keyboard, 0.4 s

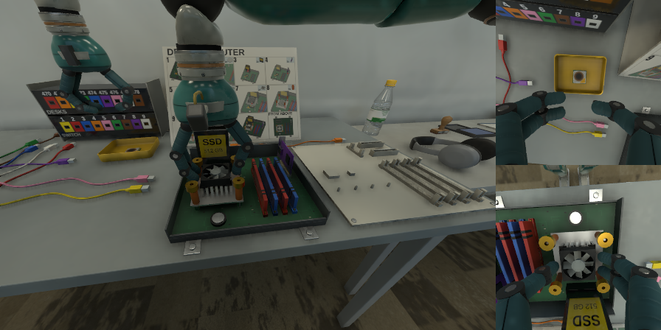R -58 169 246, 0 100 1, -99 0 -13, 57, tips 0 -37 145, 12 36 147, -12 36 147. L -337 109 408, -3 100 9, 98 1 20, 33, tips 0 26 130, 12 -24 131, -12 -25 131. Base. Head -8 33. Camera 235, 0 54 84, 100 0 0

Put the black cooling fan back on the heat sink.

R> d1 r35 s1 z5 thumb 0 -1 1 L> x1
